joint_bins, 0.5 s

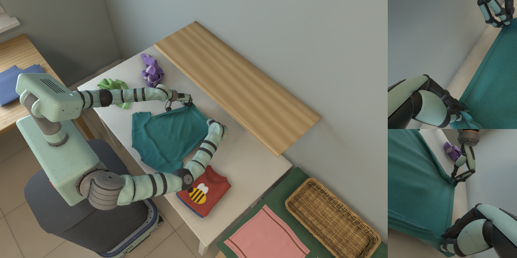R joints 58 30 -35 52 95 -61 -46, 656 -152 52, 24 1 -97, 37 93 10, 0, tips 12 30 106, 18 41 105, 3 42 107. L joints 52 18 -36 62 37 -47 31, 665 56 41, 24 -11 -96, -89 38 -27, 0, tips 10 -34 104, 18 -39 105, 3 -41 105. Torso joints 253. Base. Camera 101 -643 1276, 34 39 -86, 76 -65 0

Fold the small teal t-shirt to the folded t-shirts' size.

136 112 139 83 127 155 92 0 128 128 128 128 128 128 128 128 128 137 113 134 94 91 155 143 0 128 128 128 128 128 128 128 129 128 128 128 128 128
